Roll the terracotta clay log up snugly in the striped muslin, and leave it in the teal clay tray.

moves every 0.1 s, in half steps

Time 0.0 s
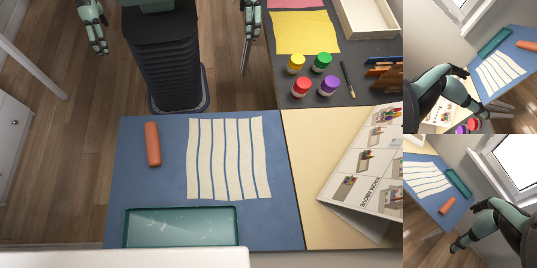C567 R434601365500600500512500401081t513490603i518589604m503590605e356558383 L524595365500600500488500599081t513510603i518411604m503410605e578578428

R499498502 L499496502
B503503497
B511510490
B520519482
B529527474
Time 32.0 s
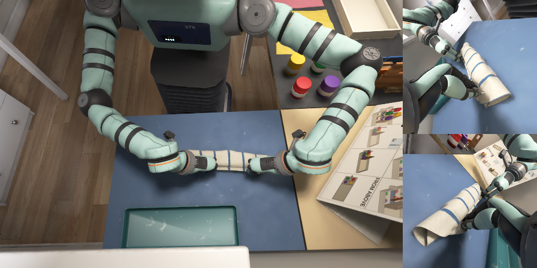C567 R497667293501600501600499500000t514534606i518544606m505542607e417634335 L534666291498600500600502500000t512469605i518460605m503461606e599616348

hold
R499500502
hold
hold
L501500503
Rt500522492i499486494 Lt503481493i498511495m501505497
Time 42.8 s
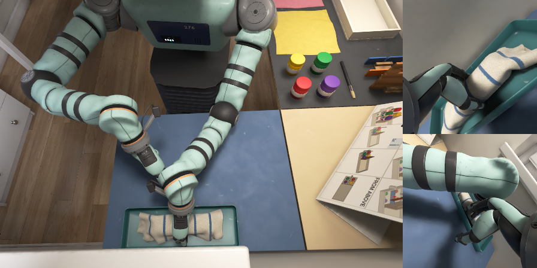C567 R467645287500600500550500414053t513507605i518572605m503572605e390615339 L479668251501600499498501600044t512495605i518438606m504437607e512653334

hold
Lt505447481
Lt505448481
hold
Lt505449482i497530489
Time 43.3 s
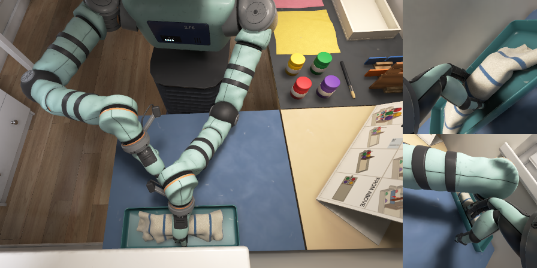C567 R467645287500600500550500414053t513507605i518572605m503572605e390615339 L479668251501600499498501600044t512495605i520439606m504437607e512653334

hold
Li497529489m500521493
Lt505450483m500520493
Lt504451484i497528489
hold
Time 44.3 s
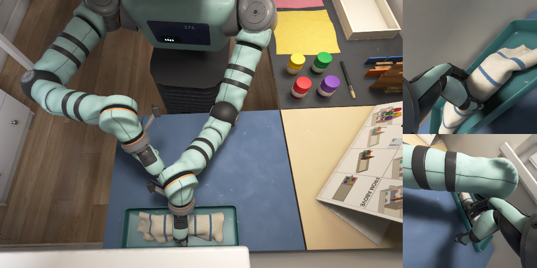C567 R467645286500600500550500414053t513507605i518572605m503572605e390615339 L479668251501600499498501600044t511495605i519439606m503437607e512654334

hold
hold
hold
Lt506449483i496529489
hold
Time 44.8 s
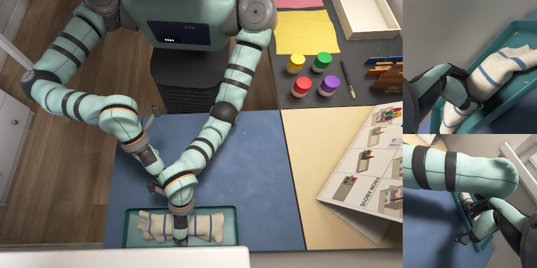C567 R467645287500600500550500414053t513507605i518572605m503572605e390615339 L479668251501600499498501600044t511495605i516438606m503437607e512653334

Lt506449482m501521492
Lt506448481i502531488m501521492
Lt505447480i504532488
Li502532487m501521492
hold
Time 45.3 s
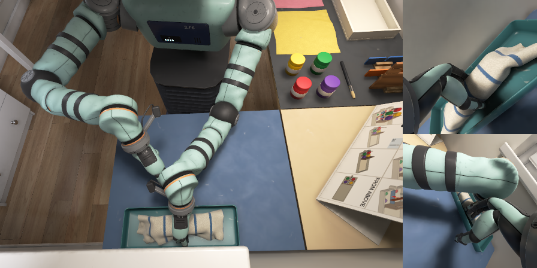C567 R467645287500600500550500414053t513507605i518572605m503572605e390615339 L479668251501600499498501600044t513495605i516438606m502438607e512653334

Lt505447481i501531488
Lt504448481
hold
Lt504448482
hold
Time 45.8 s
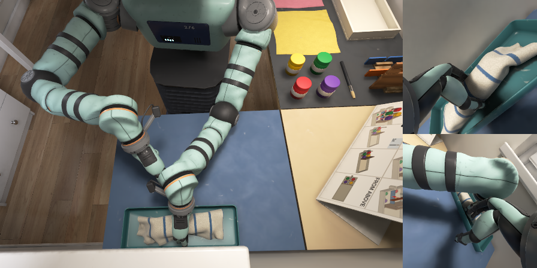C567 R467645287500600500550500414053t513507605i518572605m503572605e390615339 L479668251501600499498501600044t514495605i514438606m503438607e512653334

hold
hold
R496496507
R479492525
R459490543
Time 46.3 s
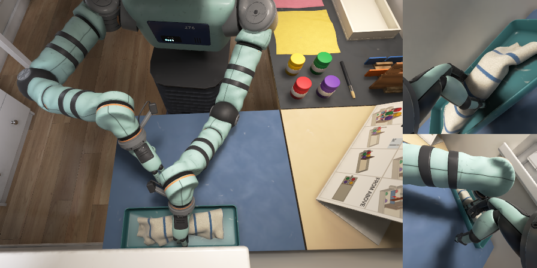C567 R465644289500600500550500414053t513507605i518572605m503572605e387615341 L479668250501600499498501600044t514495605i514438606m503438607e512653334

R447488557 L501494503
R441486563 L501498503499502502500e511494493
R442486561 L501500503e517494491
R447486557 L502500501502500501500e513494489
R454490548 L503500499502500501500e511494488
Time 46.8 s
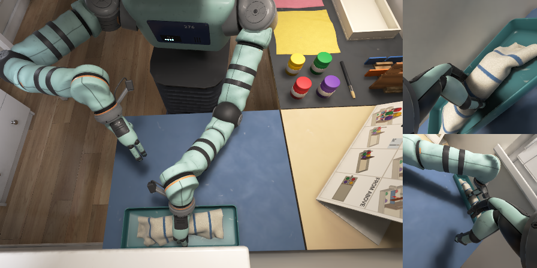C567 R448641305500600499550499414053t513507605i518572605m503572605e370612353 L479669250500600500498500600044t515495605i514438606m503439607e515653333

R465492537 L500500500t503448481e511494493
R482492524 L502498501
hold
Lt503447480i503531488
hold
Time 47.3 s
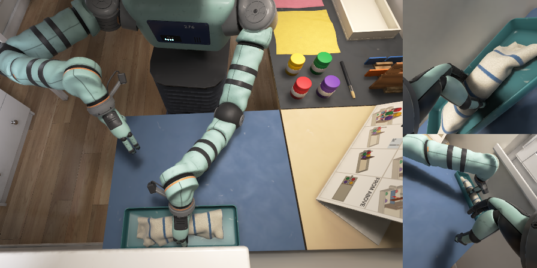C567 R444641309500600500550500414053t513507605i518572605m503572605e365610358 L479669250500600500499500600044t515495605i515438606m503438607e516653332

Li502532487
hold
hold
R503496502 Li498531487
Lt503447481i497531488
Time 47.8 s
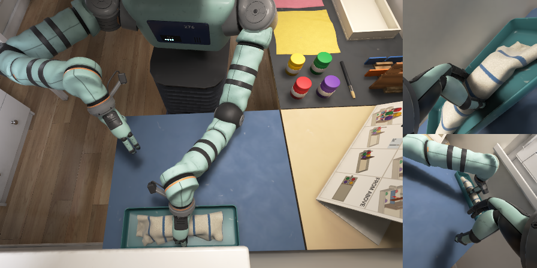C567 R444641309500600500550500414053t513507605i518572605m503572605e365610358 L479669250500600500499500600044t515495605i519439606m504438607e516653332

R502496501 Lt503448481i498530488
Li498530488
Lt503449482
hold
Lt502448481
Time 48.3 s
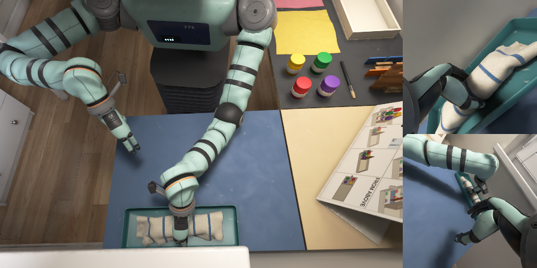C567 R444641309500600500550500414053t513507605i518572605m503572605e365610358 L479669250500600500499500600044t515494605i517438606m504438607e516653332

hold
Li499531488
hold
Lt502452484i499527490m500518493
L502496504t499471495i498511497m500505497
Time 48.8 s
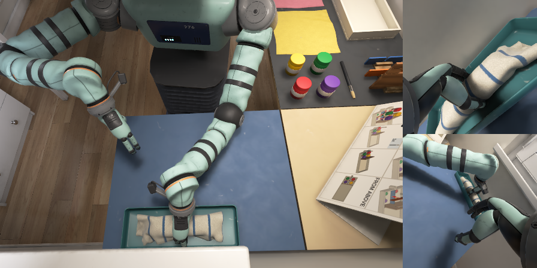C567 R444641309500600500550500414053t513507605i518572605m503572605e365610358 L479669250500600500499500600044t515494605i520438606m504438607e516653332

L501496505t498495500i498492500m499490499e511496493
L501494505t498504500i499485500m500486499e515494490
L501492505t499507500i499485499m500486499e511494493
L503492506m500491499e510494494
L501484505t500503499i499497499m500497499e509490492
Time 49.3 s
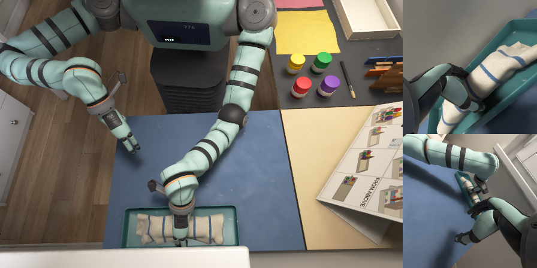C567 R444641309500600500550500414053t513507605i518572605m503572605e365610358 L479668251500600500499500600065t513499605i518421605m503422605e519653331

L501466503t500501500e509478484
L503446502m500501500e512468479
L505430503e513458473
L514420508e514458476
L530416512
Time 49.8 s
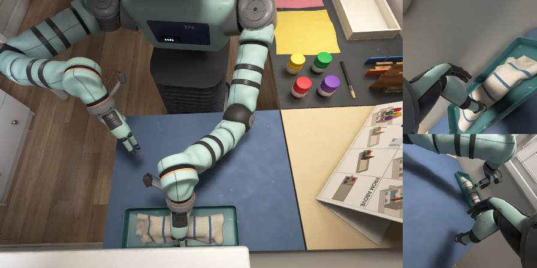C567 R444641309500600500550500414053t513507605i518572605m503572605e365610358 L481651252500600499499501600064t513499605i517422605m504422605e522645326

L546424520
L560442525
L562456524
L556466523
L539478516
